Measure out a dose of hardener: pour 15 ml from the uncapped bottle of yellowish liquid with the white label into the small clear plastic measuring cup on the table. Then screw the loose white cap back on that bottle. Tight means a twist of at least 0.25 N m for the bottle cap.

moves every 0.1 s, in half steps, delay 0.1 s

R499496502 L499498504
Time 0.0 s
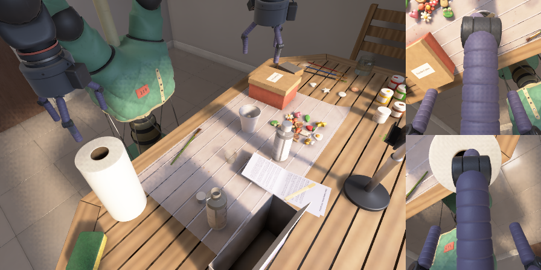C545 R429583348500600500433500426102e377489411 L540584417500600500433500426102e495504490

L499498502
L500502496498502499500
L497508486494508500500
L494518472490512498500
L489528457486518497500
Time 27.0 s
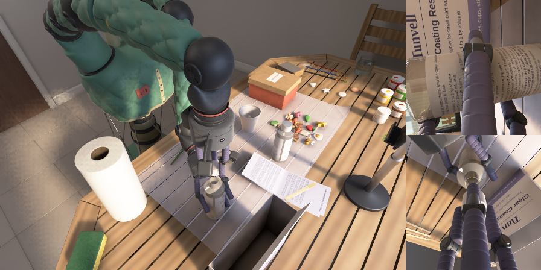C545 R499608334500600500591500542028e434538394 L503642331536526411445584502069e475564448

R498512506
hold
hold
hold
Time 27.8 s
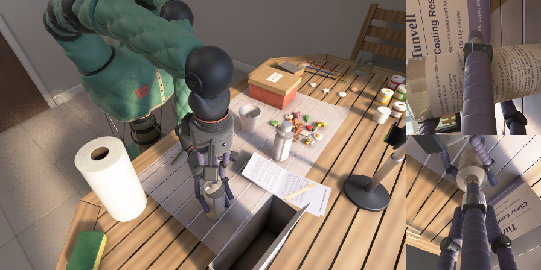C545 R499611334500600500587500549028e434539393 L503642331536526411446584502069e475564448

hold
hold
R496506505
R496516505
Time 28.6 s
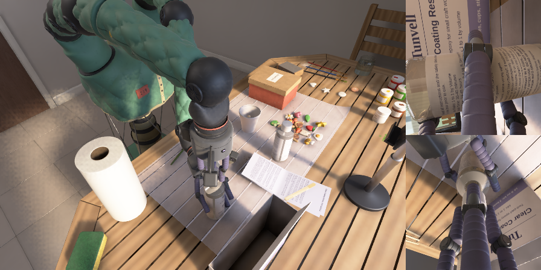C545 R499616335500600500587500549028e434540393 L503642331536526411446584502069e475564448

R499524504
R499520504
hold
hold
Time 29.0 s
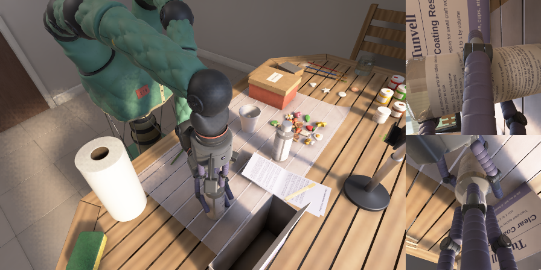C545 R498620334500600500587500549028e434542392 L503642331536526411446584503069e475564448

hold
R498500506500524500500
R498500506500554500500
R498500506500588500500
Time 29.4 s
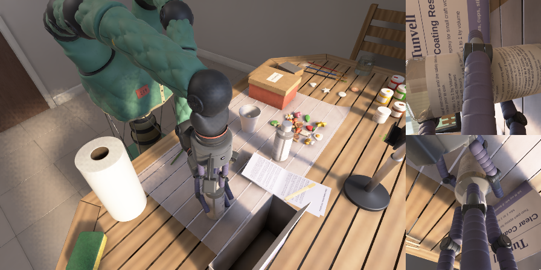C545 R498620334500600500590500543028e434542392 L503642331536526411446584502069e475564448

R498500506500612500500
R498500506500626500500
R498500506500634500500
R498500506501636498500
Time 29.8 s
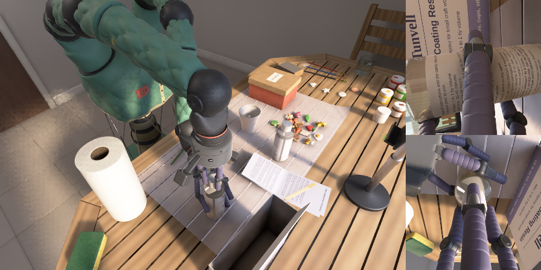C545 R498620334500600499598500482028e434541392 L503642331536526411446584502069e475564448

R498500506503636499500
R499500504503634499500
R499500504503634499500
R500500506503634499500
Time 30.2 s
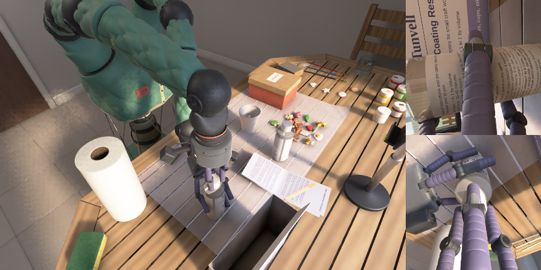C545 R498620334500600499558499418028e434541393 L503642331536527411446584503069e475564448

R500500506503636499500
R500500506503636499500
R498500506501634498500
R498500506501634498500
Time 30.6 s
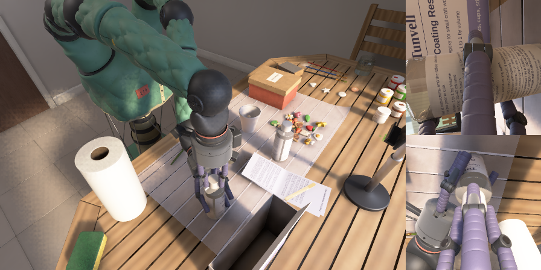C545 R498621335500600499483499401028e434542393 L503642331536526411446584503069e475564448

R499500504501634498500
R499500504503634499500e506516496
R499500504501634498500
R499500504501634498500
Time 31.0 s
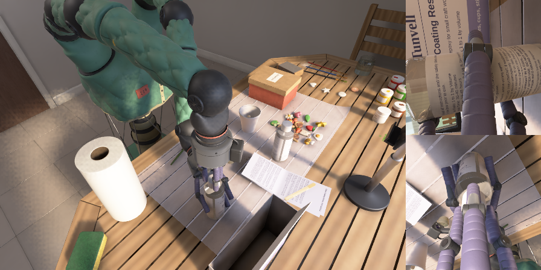C545 R498621334500600499419499441028e434542393 L503642331536526411446584503069e475564448

R498500506501634498500
R499500504501634498500
R499500504501634498500
R499500504501634498500
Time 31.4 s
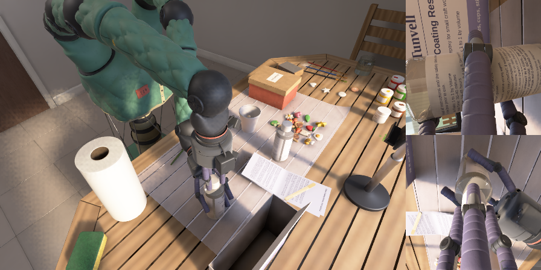C545 R498621335500600499401500514028e434542393 L503642331536526411446584503069e475564448

R499500504501634498500
R499500504501634498500
R499500504501634498500
R500500504501634498500
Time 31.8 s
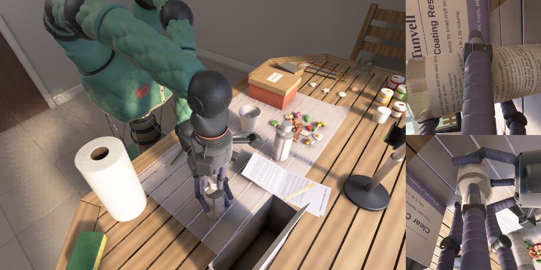C545 R498621334500600499439500579028e434543393 L503642331537526411446584503069e475564448

R500500506501630498500
R500500506501616498500
R498500506501596498515
R499500504501562498500
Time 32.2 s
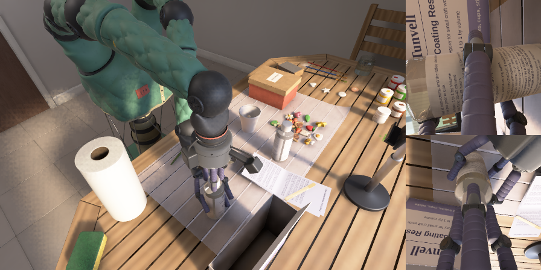C545 R498621335500600499507501600028e434543393 L503642331537526411446584502069e475564448

hold
hold
hold
hold
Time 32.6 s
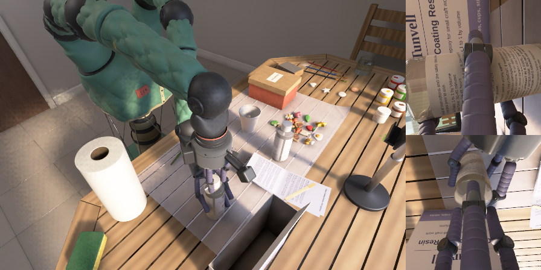C545 R498622335500600500527500596041e434543393 L503642331536526411446584502069e475564448

L499496504
hold
R499494504500496500500
R499494504500474500500
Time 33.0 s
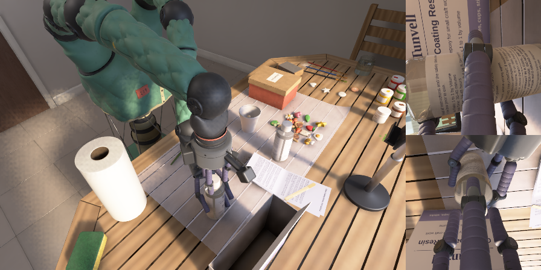C545 R498622335500600500527500596043e434543393 L503642331536526411446584502069e475564448

R499494504500446500500
R499496504500412500500
R499496504500386500500
R499496504500372500500
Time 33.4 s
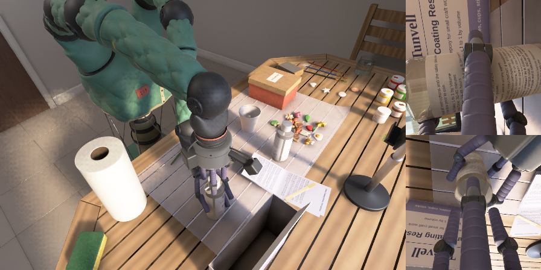C545 R498621335500600500493500600043e434543393 L503642331536526411446584502069e475564448

R499496504498366499500
R499496504498364499500
R499496504498362499500
R499496504500362500500
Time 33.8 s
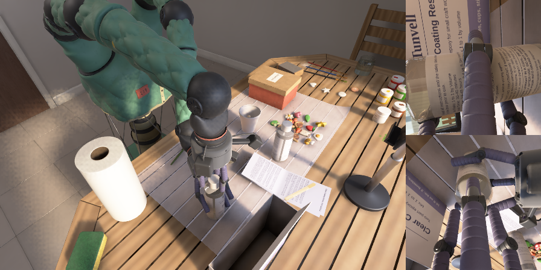C545 R498621335500600500426500567043e434543393 L503642331536526411446584502069e475564448

R500496504500364500500
R499496504500364500500
R499496504500364500500
R499496504500364500500
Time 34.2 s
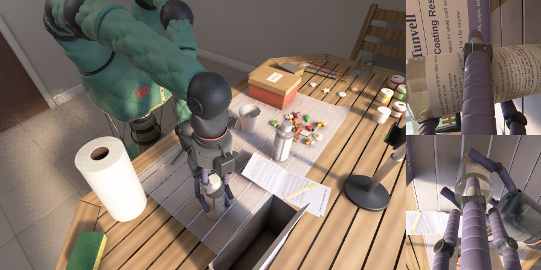C545 R498621335500600500400500494043e434543392 L503642331536526411446584502069e475564448

R499496504500364500500
R499496504498364499500
R498496506498364499500
R498496506498364499500
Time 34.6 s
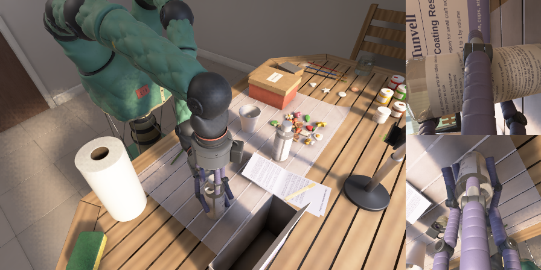C545 R498621335500600500434500425043e434543392 L503642331536526411446584502069e475564448

R499496504499362502500
R499496504499362502500
R499496504500364500500
R499494504500364500500
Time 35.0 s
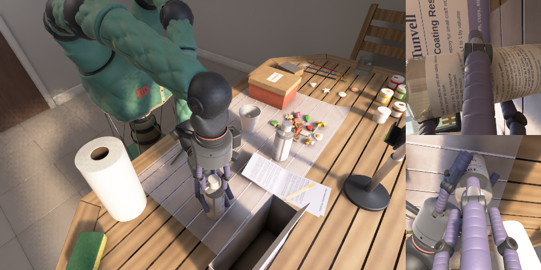C545 R498621335500600500507500400043e434542392 L503642331536526411446584502069e475564448

R499494504500366500500
R499496504500380500500
R499498504500402500500
R499498504500438500500
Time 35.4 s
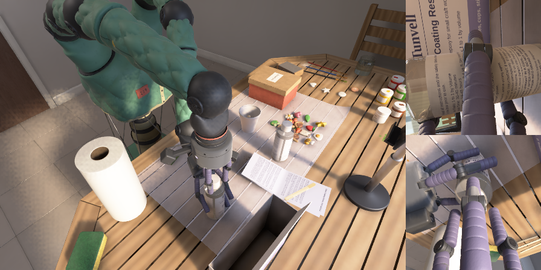C545 R498621335500600500573500431043e434542392 L503642331536526411446584502069e475564448

hold
hold
R499496504498498499460
R499496504498500499460
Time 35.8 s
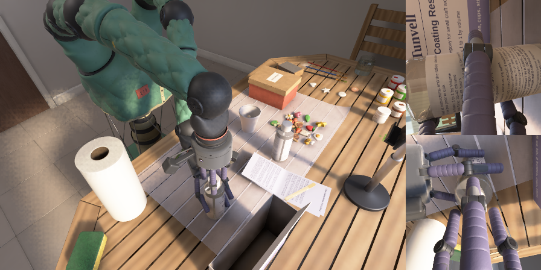C545 R498621335500600500585500447043e434542392 L503642331536526411446584502069e475564448

R499496504500500500460
R498496506500500500500
R499496504500500500462
hold
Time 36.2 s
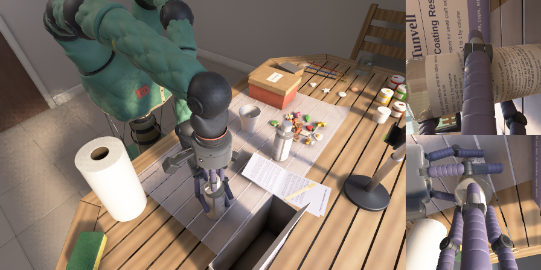C545 R498621335500600500585500447028e434542392 L503642331536526411446584502069e475564448

R499496504
hold
hold
R499496504500526500500
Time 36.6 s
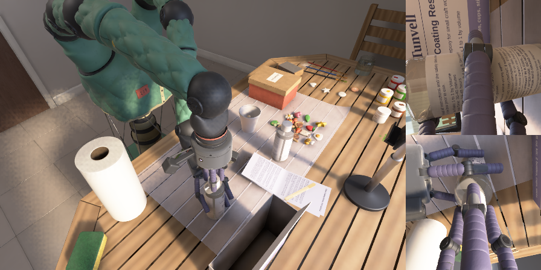C545 R498621335500600500585500447028e434542392 L503642331536526411446584502069e475564448

R499496504500556500500
R499496504500592500500
R499496504500616500500
R499496504500632500500
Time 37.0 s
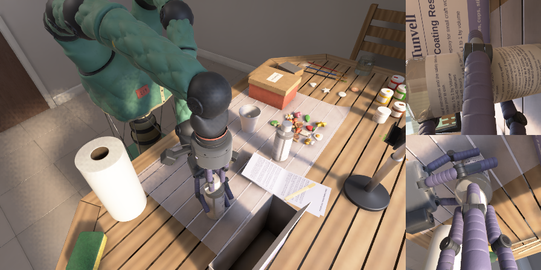C545 R498621335500600500562500422028e434542392 L503642331536526411446584502069e475564448

R499496504500638500500
R498496506500640500500
R498496506500640500500
R498498506500638500500
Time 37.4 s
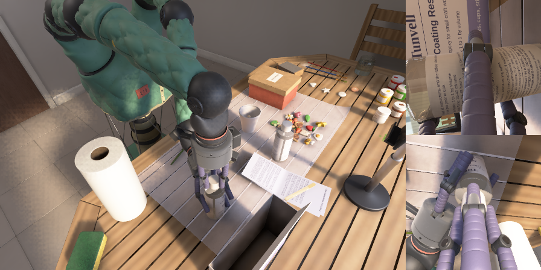C545 R498621334500600499488499401028e434542392 L503642331536527411445584503069e475564448

R498498506503638499500
R499498504503638499500
R499498504503640499500
R499498504503640499500
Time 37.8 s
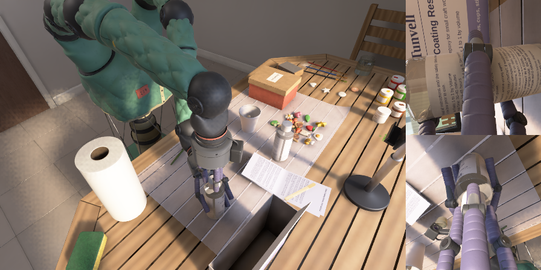C545 R498622335500600499421499439028e434542393 L503642331536527411446584503069e475564448

R498498506501640498500e506512496
R498498506501640498500
R498498506501640498500
R499498504501638498500
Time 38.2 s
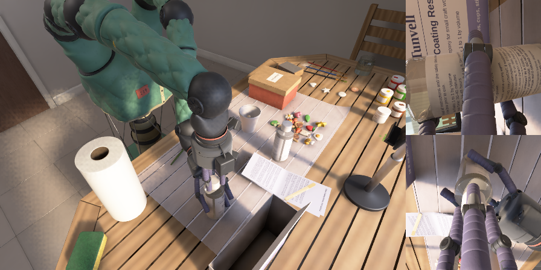C545 R498622335500600499401500516028e434542393 L503642331536527411446584503069e475564448

R499498504501636498500
R499498504501622498500
R499496504501604498500
R499496504501584498500
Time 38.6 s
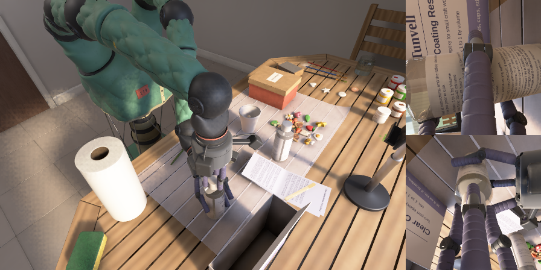C545 R498622335500600499439500579027e434543393 L503642331536526411446584503069e475564448

R499496504501570498500
R499496504501564498500
R499496504501560498500
R499496504501544498500
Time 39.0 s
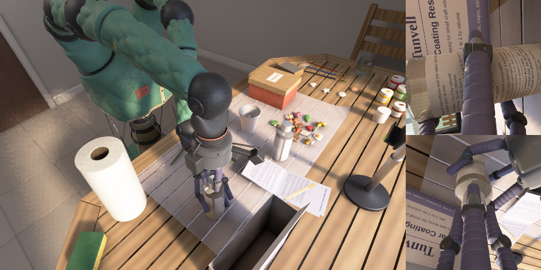C545 R498622335500600499475501597027e434543393 L503642331535526410446584503069e475564448

hold
hold
hold
hold
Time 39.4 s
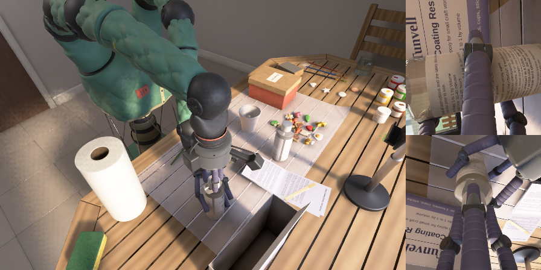C545 R498622335500600500487500599028e434543393 L503642331534526410446584504069e476564448

R499496504500504500518
hold
hold
hold
